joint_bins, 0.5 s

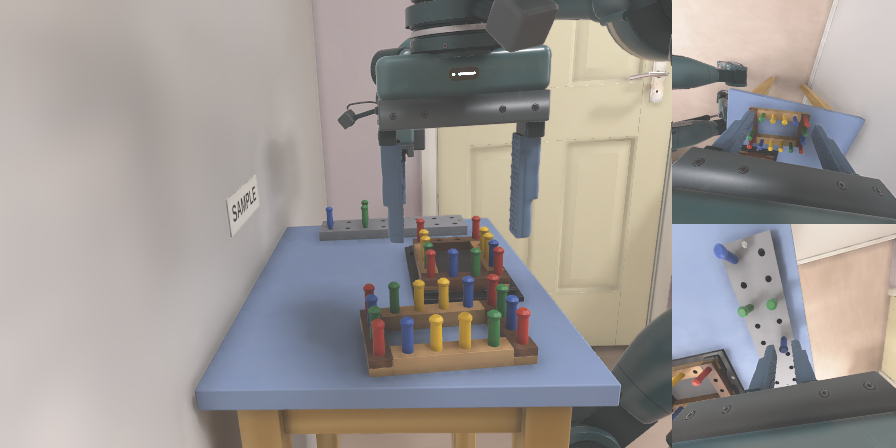R joints 104 60 -122 109 -89 69 -133, 422 -299 799, 0 0 -100, 0 -100 0, 22. L joints 103 46 -102 117 -83 84 -21, 399 168 891, 0 1 -100, 100 0 0, 80. Torso joints 306. Base. Camera 456 524 1001, 9 -95 -29, -99 -7 -7

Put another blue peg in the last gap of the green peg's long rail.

124 127 127 126 126 125 128 0 128 128 128 128 128 128 128 186 128 128 128 128
